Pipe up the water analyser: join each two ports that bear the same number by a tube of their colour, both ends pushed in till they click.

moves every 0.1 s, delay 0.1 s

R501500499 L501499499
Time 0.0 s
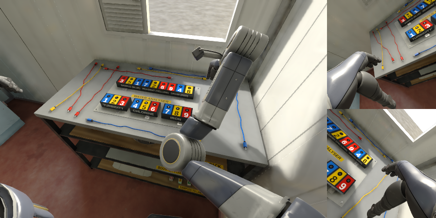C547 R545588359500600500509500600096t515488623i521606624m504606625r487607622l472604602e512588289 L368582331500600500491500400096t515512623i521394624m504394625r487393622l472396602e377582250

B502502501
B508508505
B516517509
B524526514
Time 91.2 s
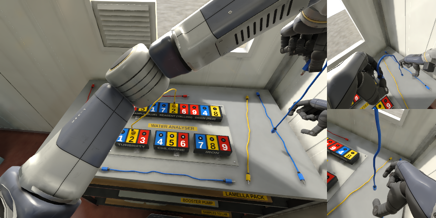C547 R614604324465594501500499600039t515510614i515584616m506544574r490541566l479539559e613602241 L578543317531594486460500408002t519466607i519443609m507455563r490458556l478458551e486540304

R491544499e483522489
R491538499e483519493
R492529499
R495519500
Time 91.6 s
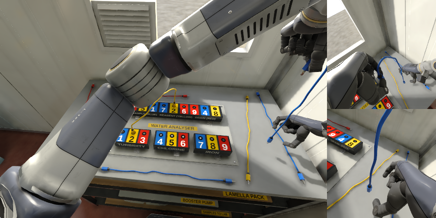C547 R611621324465594500499500600039t515510614i515584616m506544574r490541566l479539559e605612237 L578543317531594486460500408002t519466607i519443609m507455563r490458556l478458551e486540304

R497510500
R498503499
hold
hold
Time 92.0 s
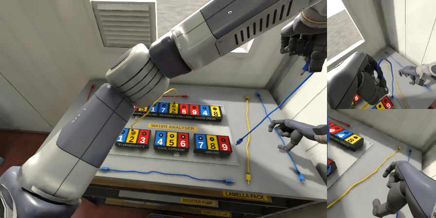C547 R610627324466594500499500600039t515510614i515584616m506544574r490541566l479539559e601615236 L578543317531594486460500408002t519466607i519443609m507455563r490458556l478458551e486540304

hold
hold
hold
hold
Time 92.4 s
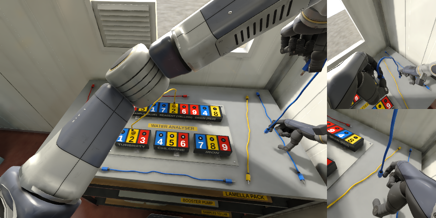C547 R610627324466594500499500600039t515510614i515584616m506544574r490541566l479539559e602615236 L578543317531594486460500408002t519466607i519443609m507455563r490458556l478458551e486540304

hold
hold
hold
hold
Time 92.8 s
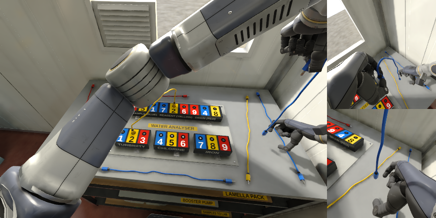C547 R610627324466594500499500600039t515510614i515584616m506544574r490541566l479539559e602615236 L578543317531594486460500408002t519466607i519443609m507455563r490458556l478458551e486540304

hold
hold
hold
hold
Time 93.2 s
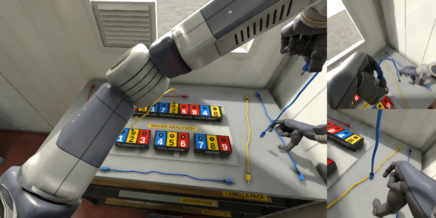C547 R610627324466594500499500600039t515510614i515584616m506544574r490541566l479539559e602615236 L578543317531594486460500408002t519466607i519443609m507455563r490458556l478458551e486540304

hold
hold
hold
hold
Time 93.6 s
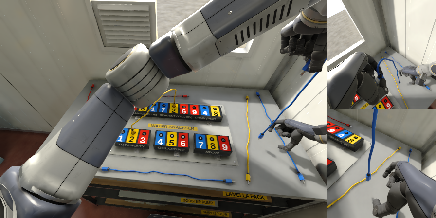C547 R610627324466594500499500600039t515510614i515584616m506544574r490541566l479539559e602615236 L578543317531594486460500408002t519466607i519443609m507455563r490458556l478458551e486540304

hold
hold
hold
hold
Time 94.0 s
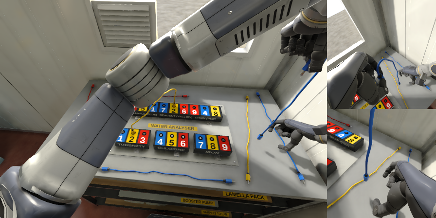C547 R610627324466594500499500600039t515510614i515584616m506544574r490541566l479539559e602615236 L578543317531594486460500408002t519466607i519443609m507455563r490458556l478458551e486540304

hold
Li506526478r500499500
hold
hold
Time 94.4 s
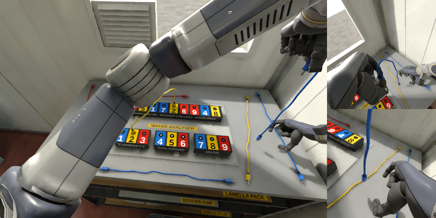C547 R610627324466594500499500600039t515510614i515584616m506544574r490541566l479539559e602615236 L578543317531594486460500408002t519466607i519443609m507455563r490457556l478458551e486540304

hold
hold
hold
hold
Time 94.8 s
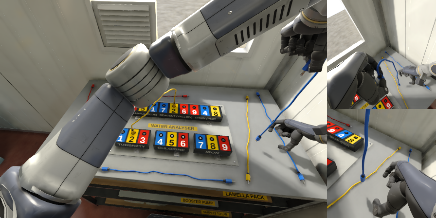C547 R610627324466594500499500600039t515510614i515584616m506544574r490541566l479539559e602615236 L578543317531594486460500408002t519466607i519443609m507455563r490457556l478458551e486540304

hold
hold
hold
hold
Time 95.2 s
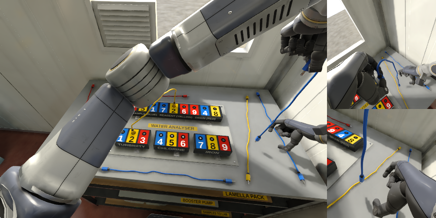C547 R610627324466594500499500600039t515510614i515584616m506544574r490541566l479539559e602615236 L578543317531594486460500408002t519466607i519443609m507455563r490457556l478458551e486540304

hold
hold
hold
hold
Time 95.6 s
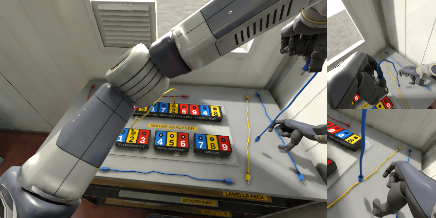C547 R610627324466594500499500600039t515510614i515584616m506544574r490541566l479539559e602615236 L578543317531594486460500408002t519466607i519443609m507455563r490457556l478458551e486540304

hold
hold
hold
hold
hold
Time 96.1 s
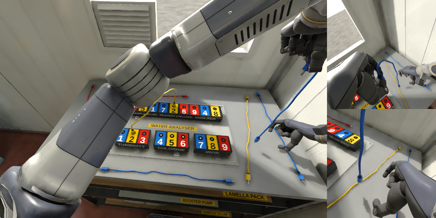C547 R610627324466594500499500600039t515510614i515584616m506544574r490541566l479539559e602615236 L578543317531594486460500408002t519466607i519443609m507455563r490457556l478458551e486540304

hold
Lt501475482i506526477
hold
hold
hold
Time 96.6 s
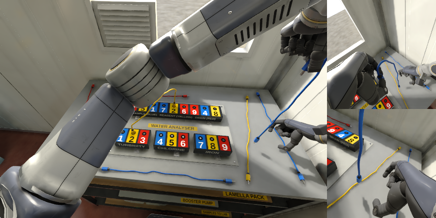C547 R610627324466594500499500600039t515510614i515584616m506544574r490541566l479539559e602615236 L578543317531594486460500408002t517466607i519443609m507455563r490457556l478458551e486540304

hold
hold
hold
hold
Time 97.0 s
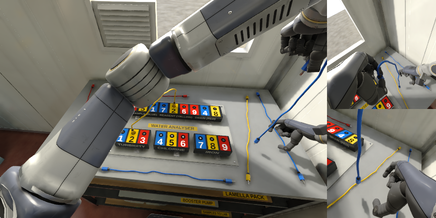C547 R610627324466594500499500600039t515510614i515584616m506544574r490541566l479539559e602615236 L578543317531594486460500408002t516466607i519443609m507455563r490457556l478458551e486540304

hold
hold
hold
hold
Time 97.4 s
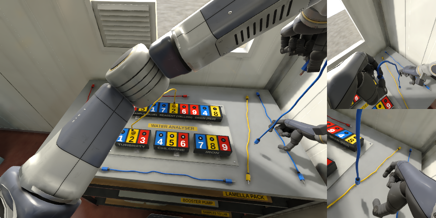C547 R610627324466594500499500600039t515510614i515584616m506544574r490541566l479539559e602615236 L578543317531594486460500408002t516466607i519443609m507455563r490457556l478458551e486540304

Lt504476483
hold
hold
hold
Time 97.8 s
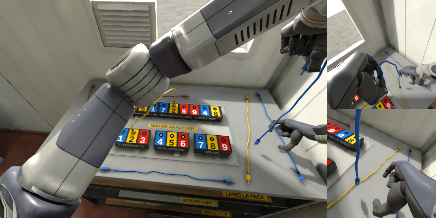C547 R610627324466594500499500600039t515510614i515584616m506544574r490541566l479539559e602615236 L578543317531594486460500408002t517466607i519443609m507455563r490457556l478458551e486540304

hold
R495501499t500503496i500496494
R491503499500499500500t502512492i502488492
R485505498t500504499i500497500r500500499
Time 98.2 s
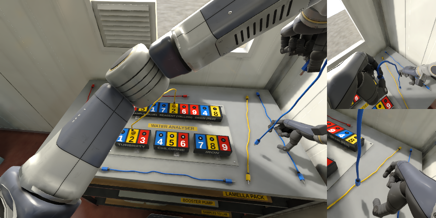C547 R609628324466594500499500600036t515512612i515581612m506544574r490541566l479539559e601616236 L578543317531594486460500408002t517466607i519443609m507455563r490457556l478458551e486540304

R480507498500499499500t500501497i500499497r500499500
R479508498500499499500t500500497i500500497
R481507499i501499496
R486504499501499500500t501503498i501497499
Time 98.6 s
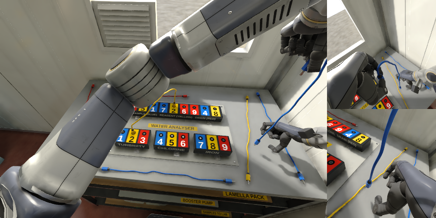C547 R602631324466594499497500600029t516516608i516577609m506544574r490540566l479539559e597619235 L578543317531594486460500408002t517466607i519443609m507455563r490457556l478458551e486540304

R491501499i500499500r500501500
Rt500503499i500497499m500500499r500501499l500500499
R498499499t500503500i500497500m500499500r500501500l501500500
R499499499t500501500i500498500
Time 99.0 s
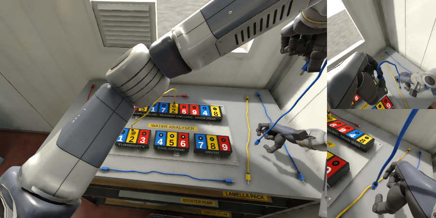C547 R598632324466594500497499600025t516519606i516575607m506544574r490540566l478539559e594621234 L578543317531594486460500408002t517466607i519443609m507455563r490457556l478458551e486540304

Rt500503500i500496500m500500498r500500498l500501499
R499499499t501503500i501496500m500501500r500499500l500500501
R495500499499500499500i501495500m500500501l500500501
R491501498499499499500t501503500i501496500r500500501
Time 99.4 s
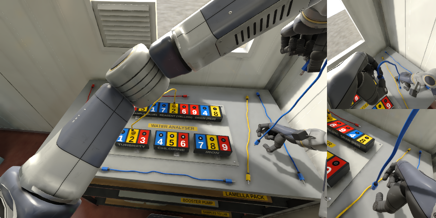C547 R598632323466594500497499600020t516522606i517570607m506544573r490540565l479539559e594621234 L578543317531594486460500408002t517466607i519443609m507455563r490457556l478458551e486540304

R489501498t500503500i500496500
R490501498t500503500i500496500
Rt500503500i500496500
Rt500503500i500496500
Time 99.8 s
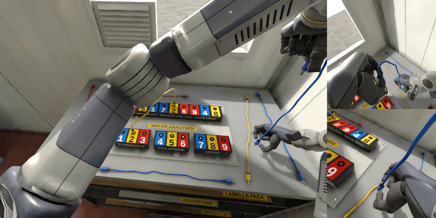C547 R594633323467594499496500600013t517526606i518565607m506543575r490540566l479539560e592623234 L578543317531594486460500408002t517466607i519443609m507455563r490457556l478458551e486540304

R499499499t500503500i500496500
Rt501503500i501496500
Rt501504500i501495500
Ri500495500
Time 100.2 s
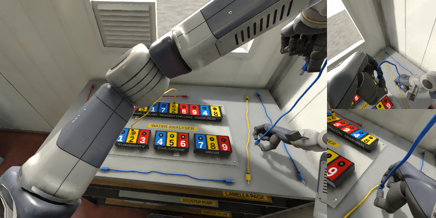C547 R594633323467594499496500600006t517530606i518560608m506543574r490540566l479539560e592623234 L578543317531594486460500408002t517466607i519443609m507455563r490457556l478458551e486540304

Rt500504500i500495500
Rt500503498i500496498m500500499 Lt504476484i506526476
Rt501513493i503488492m500500497r500500498l500500498
Rt503522486i505480484r500500497 L498500499500499500500
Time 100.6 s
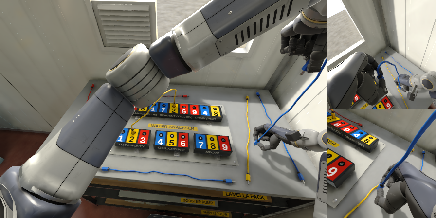C547 R594633323467594499496500600003t518532607i518557608m506543574r490540566l479539560e592623234 L578543317531594486460500408002t517466607i519443609m507455563r490457556l478458551e486540304

R496498499t503525484i505478482m500500497l501500497e504497499 L494502503
R492496500t503525483i506476481m500500497r500500497l501501497e504498500 L488505507
R485492501500499499500t503526482m500500497r500500497e501500503 L480510513500499499500
R479490502i506475481m500500497l500500498e499500505 L472515520
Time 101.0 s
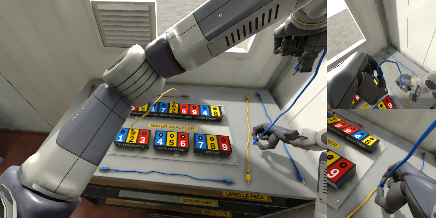C547 R591632323467594499495500600002t518534607i519557608m506543570r490540562l479540556e593622234 L575544320531594487461500408002t517466607i519443609m507455563r490457556l478458551e484541306

R474488503i506475480m500500497r500500497l500500498e498500505 L465518526500499499500
R471486503501500501500e499501506 L461521528500498500500
R471485502m500500497r500501497l500501498 L460522529500498500500e462522515
R470485502501499500500 L460522529501498499500e461521512
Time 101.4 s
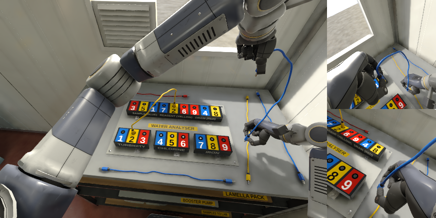C547 R581627325467594499495499600001t518534607i518557609m507543567r491540559l479540554e592622235 L560553331533594488463501407002t517466607i519443609m507455563r490457556l478458551e471549313

R470486502501499500500m500501497l500501498e501498510 L460521529501498499500e460522509
R470486503r499501498 L459522530500498500500e462522506
R471485503 L459521530500498500500e464521503
R471486503501499501500 L459523530500498500500e466523500
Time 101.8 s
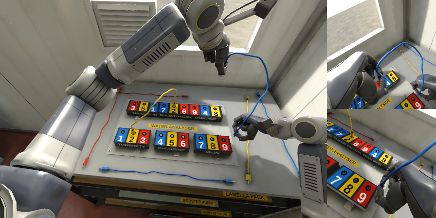C547 R568620326467594500494498600002t518534607i518557609m507544563r490541557l478541552e593622240 L543563345534593490466502406002t517466607i519443609m507455563r490457556l478458551e453559318

R471485503m500501499r500502499l500501499 L460522530501498499500e466524497
R470485502 L460522529501498499500e468522495
R470486502501500500500 L460522529500498499500e469521493
R470486503 L460522530500498499500
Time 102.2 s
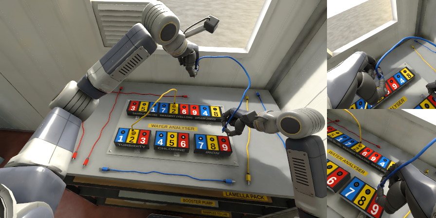C547 R555615327466594500493497600002t518534607i518557609m507545562r490543556l478542551e595620246 L525574359535593491469503405002t517466607i519443609m507455563r490457556l478458551e438569316

R471486503501499500500 L460522530501498500500
R473488502 L461522529501498500500
R477494501 L465524525501498499500
R482500501501500500500 L471527521501498499500
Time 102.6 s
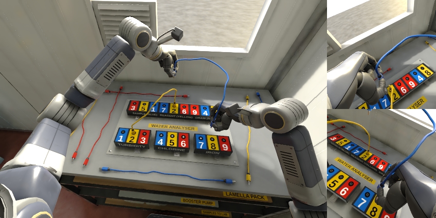C547 R543609329467594501492496600002t518534607i518557609m507545562r490543555l478542551e595616255 L508584372537593493472504404002t517466607i519443609m507455563r490457556l478458551e427577313

R488509501 L480532515e489517491
R494517500 L488537508e492519490
R498521499 L494540503e496522489
R500521499 L498542500t505476484i507526476e499523489
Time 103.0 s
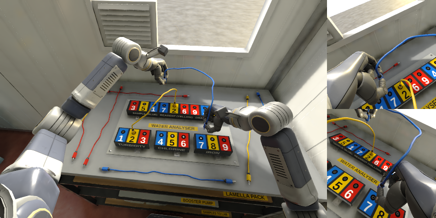C547 R539614329467594501492496600002t518534607i518557609m507545562r490543556l478542551e593619255 L501599378537593494473504404002t517466607i519443609m507455563r490457556l478458551e422586308

R500519499 L500542499e500522489
R500516499 L501539498
R500513499 L500534499
R500510499 L499529499
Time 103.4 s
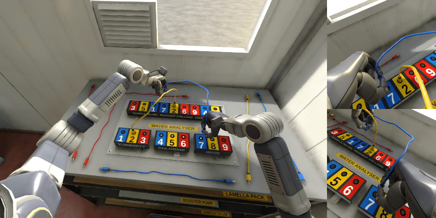C547 R539623330467594501492496600002t518534607i518557609m507545562r490543556l478542551e588623249 L501617378537593494473504404002t519466607i518443608m507455563r490457556l478458551e422596303

R500507499 L499521499
R500506499 L500514499
R500505499 L500508499
L500504499
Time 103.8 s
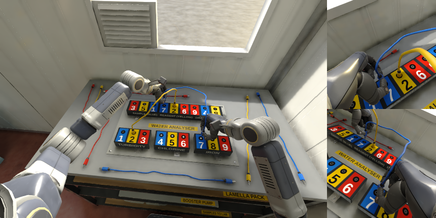C547 R539626330466594501492496600002t518534607i518557609m507545562r490543556l478542551e586625246 L500626378537593494473504404002t519466607i518443608m507455563r490457556l478458551e423601300

R500500499 L500502499
hold
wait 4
L501499499
hold
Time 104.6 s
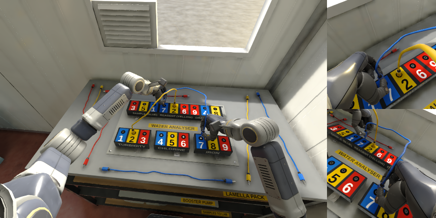C547 R539627330467594501492496600002t518534607i518557609m507545562r490543556l478542551e585626245 L500627378537593494473504404002t519466607i518443608m507455563r490457556l478458551e423601300

hold
hold
R499501499t502526481i506474478 L499500499t502474483i507526476
R499502498 L499501499
R500504498 L499503499
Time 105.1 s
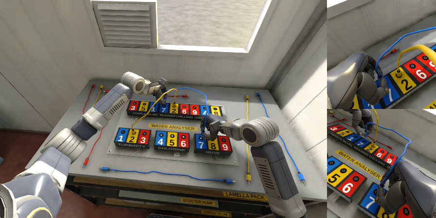C547 R539627330467594501492496600002t518534607i518557609m507545562r490543556l478542551e585626245 L501627378537593494473504404002t519466607i518443608m507455563r490457556l478458551e423601300

R500505498500500499500e500500497 L499505499500500501500
R500506498e500501497 L499505499
R499506499t504526481i506473477e498502497 L500505499
R499506499 L500506499
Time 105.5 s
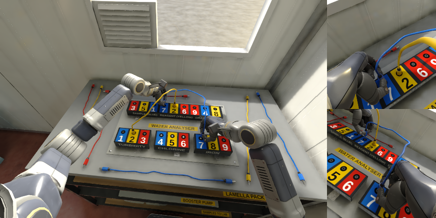C547 R539629329467595501492496600002t517534607i519557609m507545562r490543556l478542551e584627244 L500629378536593494473504404002t519466607i518443608m507455563r490457556l478458551e423602299

R500506499 L499506500
R500507499t505528480 L499506499
R500508498 L500506499
R500508499 L501508499
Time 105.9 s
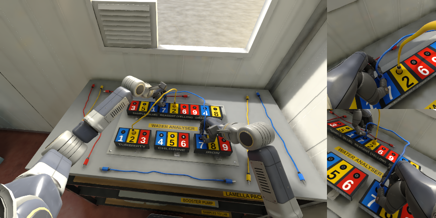C547 R539631329467594502492495600002t517535607i519558609m507545562r490543556l478542551e582628242 L500631378537593494473504404002t519466607i518443608m507455563r490457556l478458551e423603299

R499506499 L501509498e499501499
R499506499 L500508499
L500506499
L500506498
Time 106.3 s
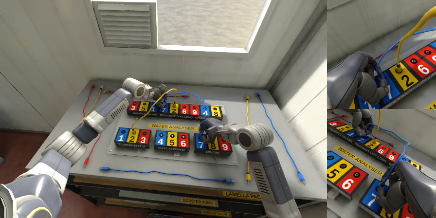C547 R539632330467594502492495600002t517535607i519558609m507545562r490543556l478542551e582628242 L500633379537593495473505404002t520467607i519443608m507455563r490457556l478458551e423603299

hold
hold
hold
hold
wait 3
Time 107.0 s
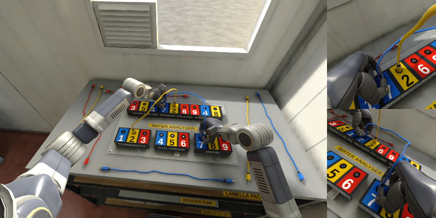C547 R539632330467594502492495600002t517535606i519558608m507545562r490543556l478542551e582628242 L500633379537593495473505404002t520466607i519443608m507455563r490457556l478458551e423604299

hold
Lt500474483
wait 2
R500502499t502515491i503484491 L501501499t499486493i503516490
R501500499t500500499i500499500 L501498499t501500500i500501500
R501499499t500499500i500501500 L501497499t500501500i500499500
Rt499497500i500503500 Lt500503500i499497500
